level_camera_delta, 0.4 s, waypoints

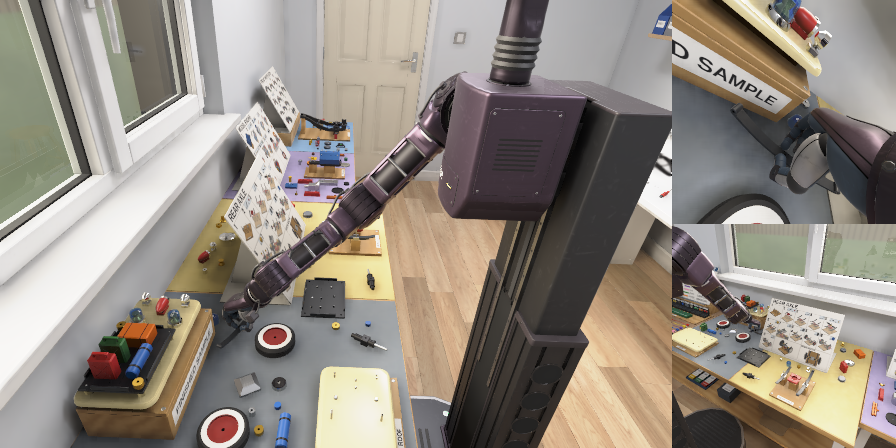R -212 714 710, 0 100 0, -92 0 39, 2, tips 15 27 90, 15 48 92, 6 37 58, -8 34 51, -18 33 47. Base. Camera 734, 2 50 86, 100 -3 0

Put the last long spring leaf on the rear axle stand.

R499478500500500500498t500503499i501497498m500500500r500500500l500500500 B500500500
